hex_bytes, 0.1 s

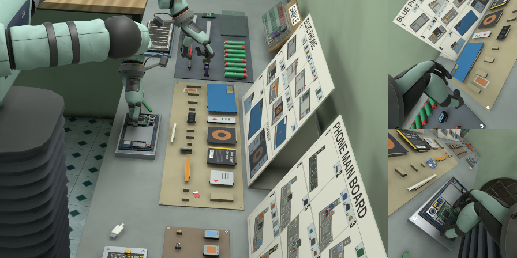R -100 836 1414, 6 100 2, -5 2 -100, 23, tips 13 15 90, 14 64 91, 5 38 53. L 50 778 1663, 0 100 -1, -93 0 37, 19, tips 14 -18 91, 14 -62 91, 5 -37 63. Base. Camera 853, 3 52 86, 100 -5 0

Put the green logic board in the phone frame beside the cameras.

800800800800800800AD2800800800800800800800800800800800800800800800C4F800800800800800800800800800800800800
